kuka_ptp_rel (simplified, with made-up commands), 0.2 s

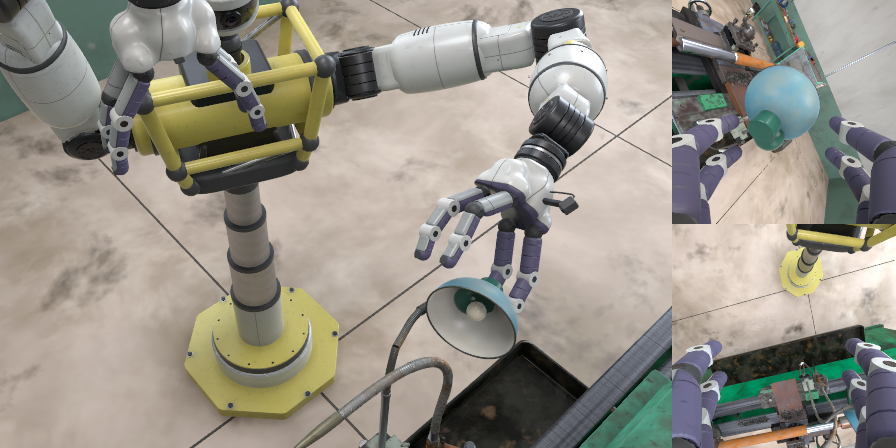R joints 163 8 -135 61 -19 111 118, 550 -159 1533, 0 0 -100, -14 99 0, 202, tips 29 -117 235, 29 116 235, -29 116 235, -29 -116 235. L joints 125 54 -108 94 -41 36 -60, 853 224 1340, 52 -77 -38, -23 -55 80, 149, tips 29 88 235, 29 -87 234, -29 -87 234, -29 87 234. Torso joints 573. Camera 1453 -214 2230, -65 23 -73, 33 94 0

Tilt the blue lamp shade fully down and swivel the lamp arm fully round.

R: PTP_REL {A1 -0.02, A2 -0.01, A3 0.00, A4 -0.08, A5 -0.01, A6 0.06, A7 -0.04}
L: PTP_REL {A1 2.50, A2 -1.15, A3 -1.93, A4 1.00, A5 0.14, A6 -1.58, A7 1.89}
